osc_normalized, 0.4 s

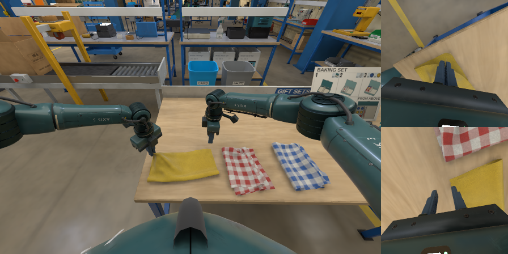R 567 -93 66, 0 1 -100, -100 5 0, 34. L 485 166 62, 0 -2 -100, 78 -63 1, 3. Base. Head 0 43. Camera 112 0 556, 73 0 -68, 0 -100 0

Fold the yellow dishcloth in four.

[0.000, 0.000, 0.000, 0.000, 0.000, 0.000, 0.39, -0.145, 0.024, -0.006, 0.000, 0.000, 0.000, 0.92, 0.000, 0.000, 0.000, 0.000, 0.000]
